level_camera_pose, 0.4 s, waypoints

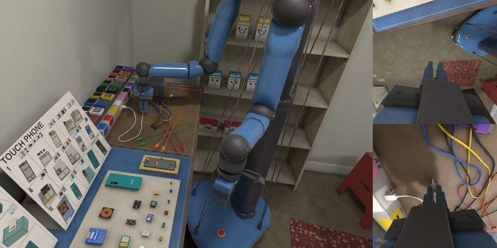R -164 759 1248, 0 100 0, 100 0 -2, 11. L 168 679 586, 0 100 0, 50 0 87, 13. Base. Camera 792, 4 55 83, 100 -8 0
R459690562500600500600500498011 L542670396500600500550500587013 B500500500

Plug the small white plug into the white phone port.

R450673550500600500588500547000
